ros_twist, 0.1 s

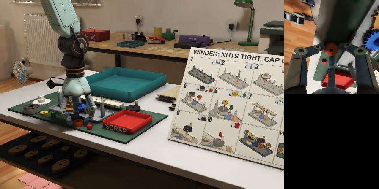R 405 -67 30, -1 1 -100, 98 -17 -1, 44, tips 0 -30 146, 26 15 146, -27 15 146. Base. Camera -369 -826 460, 80 52 -31, 54 -84 -1

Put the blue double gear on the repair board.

twist: {linear: {x: 0.025, y: 0.021, z: 0.159}, angular: {x: 0.00, y: -0.01, z: 0.26}}
gripper: {position: 0.045}
thumb: {thumb_x: 0.000, thumb_y: 0.025, thumb_z: 0.005}
index: {index_x: -0.028, index_y: -0.013, index_z: 0.005}
middle: {middle_x: 0.022, middle_y: -0.010, middle_z: 0.005}
cmd_vel: {linear: {x: 0.000, y: 0.000}, angular: {z: 0.00}}
